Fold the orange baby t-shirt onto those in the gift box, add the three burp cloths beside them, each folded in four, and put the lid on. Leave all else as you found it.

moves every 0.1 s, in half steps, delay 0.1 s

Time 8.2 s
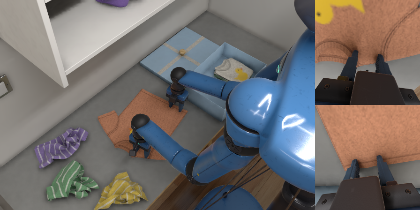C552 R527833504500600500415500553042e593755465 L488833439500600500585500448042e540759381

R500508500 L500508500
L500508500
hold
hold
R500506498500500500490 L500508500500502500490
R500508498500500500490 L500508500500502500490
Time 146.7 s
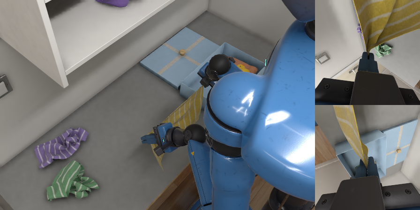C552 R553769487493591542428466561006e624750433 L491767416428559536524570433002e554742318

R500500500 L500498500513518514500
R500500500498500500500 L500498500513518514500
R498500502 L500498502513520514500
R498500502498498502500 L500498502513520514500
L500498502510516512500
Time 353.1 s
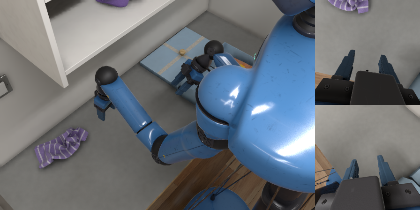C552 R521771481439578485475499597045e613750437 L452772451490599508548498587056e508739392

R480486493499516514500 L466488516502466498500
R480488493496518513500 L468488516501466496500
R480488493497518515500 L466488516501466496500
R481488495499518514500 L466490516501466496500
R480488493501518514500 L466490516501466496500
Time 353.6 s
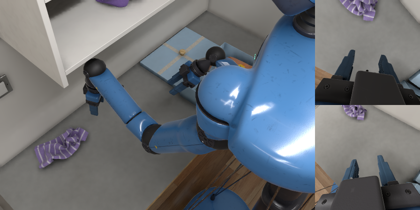C552 R516768479429570493489500599045e617749434 L443770455491599506520496598056e502734397

R482488493501518514500 L466490516501466496500
R482488493501518514500 L468490516499464496500
R482488493500518512500 L468490516499464496500
R482490493500520512500 L469490518501464496500
R482490493501520514500 L469490518501464496500
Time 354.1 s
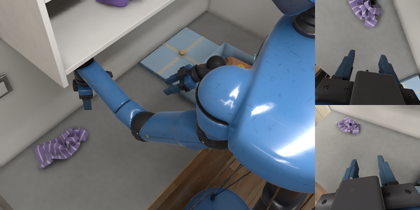C552 R511764477420560508509499600045e624748432 L433767460494600503483496598056e492723404

R484490493501518514500 L470490516501466496500
R487490494502516512500 L474490515501468496500
R489494496501514508500 L480494512500474498500
R493496495501510506500 L485494509500482498500
R497496496501506504500 L493496505
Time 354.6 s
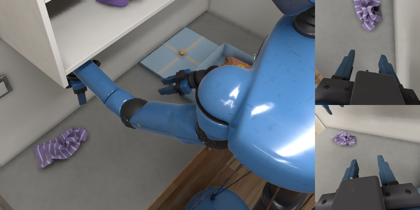C552 R507762476417551520524500597045e628748434 L426765464497600502457497590056e486715408

L498498502500498500500
R500500500
hold
hold
R500504500 L500506498
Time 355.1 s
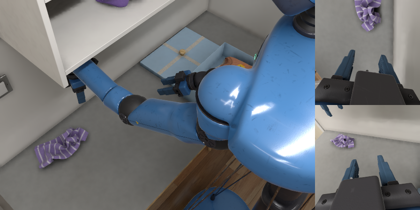C552 R506762476416550523526500597045e629747434 L425765465497600502453497588056e485713409

R500514500e500516500 L500516498e500518498
R500526500e500530500 L500526500e500532500
R500536500e500540500 L500534500e500540500
R500542500e500540500 L500542502e500542500
R500552500e502542500 L500552500e502544498
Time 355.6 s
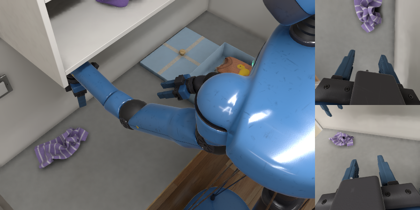C552 R506769476416550523526500597045e629753434 L425772465497600502453497588056e485719409

R500550500e502542500 L500550500e502544498
R502546500e500542500 L500546500e500544498
R502542500e500542500 L500542500e500544500
R500540500e500542500 L500540500e500544500
R500540500e498542500 L500540500e500544500
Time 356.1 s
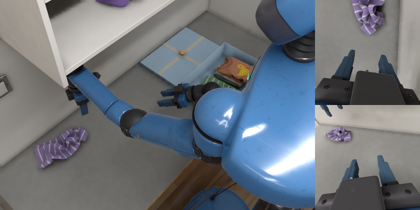C552 R506783476416550523526500597045e629767434 L425786465497600502453497588056e485733409

R500542500e500542500 L500542500e500544500
R500542500e500542500 L500542500e500544500
R500542500e500542500 L500542500e500544500
R500540500e500542500 L500540500e500544500
R500542500e500542500 L502542500e500544498
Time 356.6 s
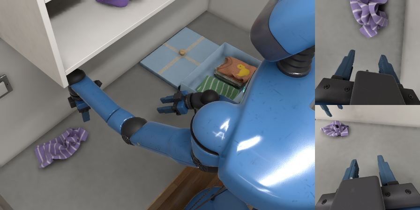C552 R506795476416550523526500597045e629779434 L425798465497600502453497588056e485745409

R500542500e500542500 L500540500e500542498
R502542498e500542500 L500540500e500542500
R502540498e500542500 L500542500e500544500
R500542500e500542500 L500544500e502544498
R500542500e498542500 L500542500e500544498
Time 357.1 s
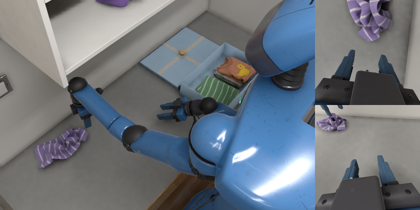C552 R506807476416550523526500597045e629791434 L425810465497600502453497588056e485757409

R500536500e498542500 L500534500e500544500
R500526500e498540500 L500526500e500540500
R500514500e498524500 L500514500e500524500
hold
hold
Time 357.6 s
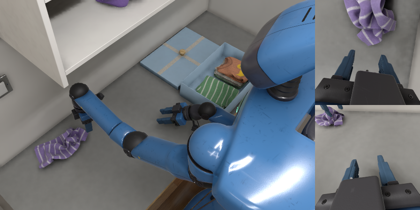C552 R506813476416550523526500597045e629799434 L425816465497600502453497588056e485765409

hold
L502502500
R500502500
L500504500500500500497
L496510499500498498500
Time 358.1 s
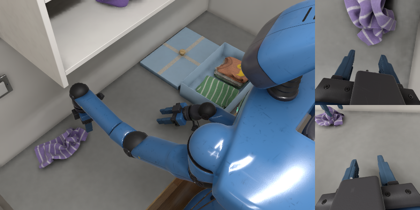C552 R506813476416550523526500597045e629799434 L425816465497600502453497588056e485765409

L493518497500496498500
L491526498498494498500
L491536498497494496500
L492540499500494498500
L494542499500494500500
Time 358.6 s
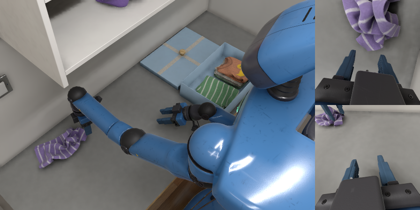C552 R506813476416550523526500597045e629799434 L423825464500600500449500586053e482760410

L498540498
L498534498500498500500
L498526498
L500518498
L500510500
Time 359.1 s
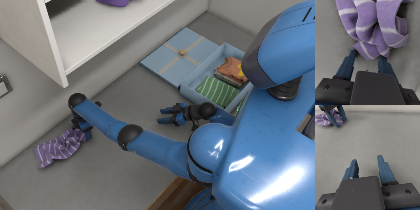C552 R506813476416550523526500597045e629799434 L423833464500600500447500585053e481757412

hold
hold
hold
L500500500500500500490
L500500500500498500490
L500498500500498500490
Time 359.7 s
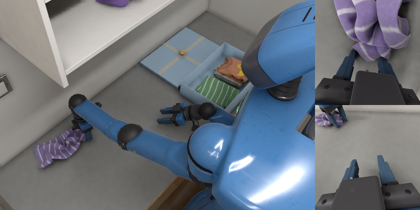C552 R506813476416550523526500597045e629799434 L423834464500600500447500585053e480756412

hold
hold
L502500500500502500490
L500500500500502500490
L500500500500500500490
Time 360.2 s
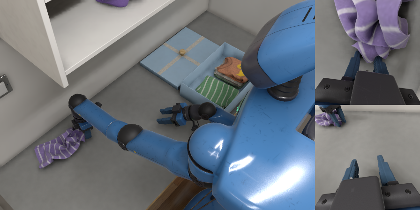C552 R506813476416550523526500597045e629799434 L423834464500600500447500585033e480757412

L500498500500498500490
L500500498500500500490
hold
hold
L502500500500500500490
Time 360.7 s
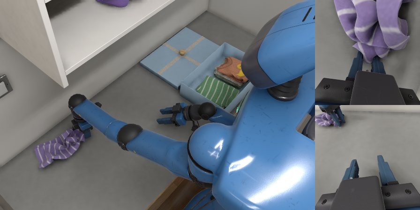C552 R506813476416550523526500597045e629799434 L422834464500600500447500585023e480757412

L502500500500500500490
L500498500500500500490
L500498500500500500490
L500500500500500500493
L500500500500500500494
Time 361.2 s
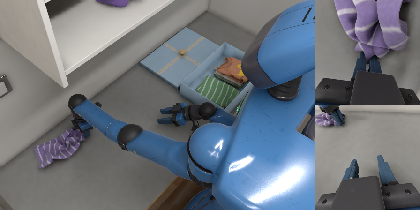C552 R506813476416550523526500597045e629799434 L423834464500600500447500585004e480757412

hold
hold
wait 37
L498500500
hold
hold
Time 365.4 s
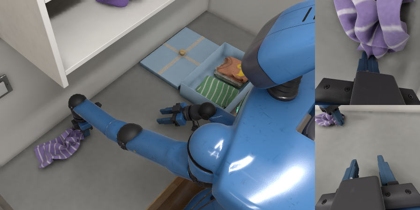C552 R506813476416550523526500597045e629799434 L422834464500600500447500585004e480756412

hold
R500498500
R500492500e500494500 L500492500e500496498
R500484500e500484500 L500482500e500486498
R500474500e500472500 L502472500e500472500
R502462500e500462500 L502464498e500464500
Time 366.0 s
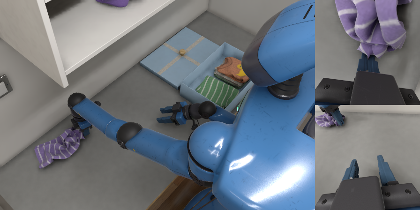C552 R506811476416550523526500597045e629797434 L422831464500600500447500585004e480755412

R502454500e500458500 L502454498e502462498
R502448500e498458500 L500446500e502464498
R500452500e498460500 L500452500e502462498
R500454500e498460500 L500456500e500462500
R500460500e500460500 L500460500e500460500
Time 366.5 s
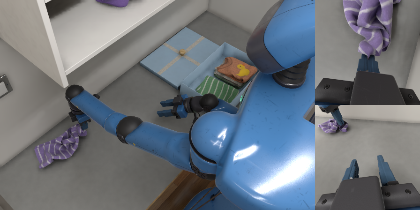C552 R507797476416550523526500597045e629784434 L422817464500600500447500585004e481743411

R500460500e500460500 L500460500e500460500
R500460498e500460500 L502458500e500460500
R500460498e500458500 L502460500e500458500
R500460500e500458500 L500460500e498456500
R500458500e500460500 L500456500e500458500
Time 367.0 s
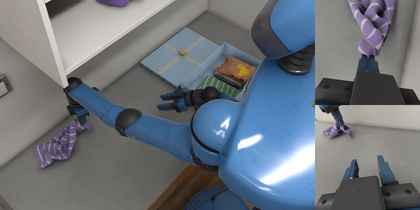C552 R506786476416550523526500597045e629773434 L422806464500600500447500585004e480731412

R500456500e500460500 L500456500e500460500
R500458500e500460500 L500458500e500460500
R502460500e500460500 L500460500e500460500
R502462500e500460500 L500462500e500460500
R500464500e500460500 L500462498e500460500
